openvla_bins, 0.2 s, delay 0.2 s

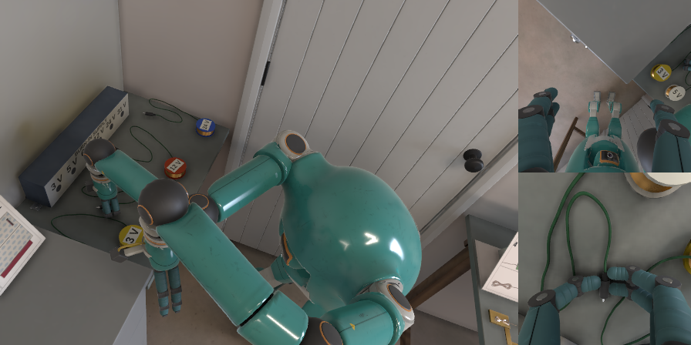R -438 100 1113, -20 63 75, 48 73 -49, 8, tips 0 -13 130, 12 12 131, -12 12 131. L -190 192 739, -21 63 75, -38 -76 53, 126, tips 0 75 145, 12 -74 147, -12 -74 147. Base. Camera 986, 21 -63 -75

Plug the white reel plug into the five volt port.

128 128 128 128 128 128 0 128 137 122 128 121 124 128 121 124 128 128 128 128 128 128 255 128 128 128 128 128 128 128 128 128 128 128 128
